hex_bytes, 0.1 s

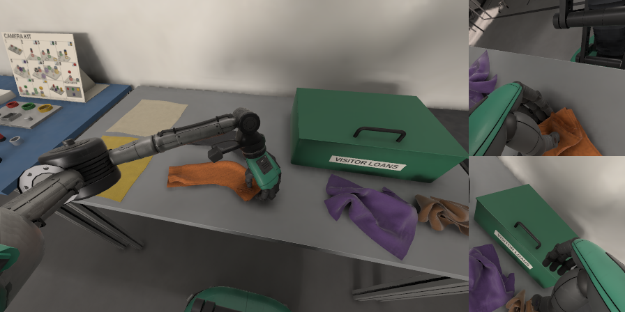R 439 195 200, 0 100 0, -2 0 100, 47, tips 15 16 124, 21 78 125, 4 78 125, -13 78 122, -27 80 109. L 47 460 276, -14 98 17, -65 -22 73, 26, tips 15 -26 124, 21 -67 125, 4 -68 125, -13 -68 122, -27 -70 109. Base. Head 12 40. Camera 478, -2 74 67, 100 3 0

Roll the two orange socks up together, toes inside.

800800800800800800835800800800800800800800800800800800800800800800800800800800800800B8C8008008008008008008008008008008268007FF826800800800800800800
